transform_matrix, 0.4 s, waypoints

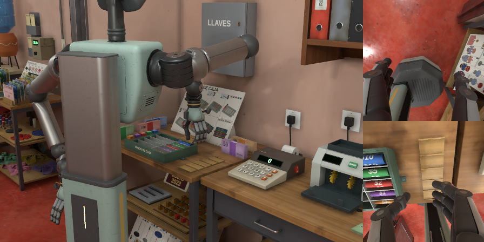R 445 -114 922, -1 -1 -100, -35 -94 1, 46, tips 0 -37 146, 23 27 147, 0 26 147, -23 27 147. L 134 371 573, 0 0 -100, 97 -25 0, 126, tips 0 76 145, 23 -74 147, 0 -74 147, -23 -74 147. Base. Camera -1241 -950 1518, 85 45 -26, 47 -88 0
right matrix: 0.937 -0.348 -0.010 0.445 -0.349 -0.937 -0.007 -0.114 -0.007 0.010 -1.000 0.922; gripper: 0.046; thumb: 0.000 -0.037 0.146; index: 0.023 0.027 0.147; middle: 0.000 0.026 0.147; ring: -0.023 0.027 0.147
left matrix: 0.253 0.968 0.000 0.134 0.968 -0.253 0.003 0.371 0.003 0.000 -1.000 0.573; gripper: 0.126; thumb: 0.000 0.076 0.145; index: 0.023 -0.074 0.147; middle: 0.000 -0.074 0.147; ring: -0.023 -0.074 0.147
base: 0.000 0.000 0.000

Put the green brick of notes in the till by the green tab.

right matrix: 0.937 -0.348 -0.009 0.444 -0.349 -0.937 -0.004 -0.117 -0.007 0.007 -1.000 0.922; gripper: 0.030; thumb: 0.000 -0.027 0.144; index: 0.023 0.022 0.146; middle: 0.000 0.022 0.146; ring: -0.023 0.022 0.146
left matrix: 0.253 0.968 0.001 0.134 0.968 -0.253 0.006 0.369 0.006 -0.001 -1.000 0.574
base: 0.005 0.010 0.016
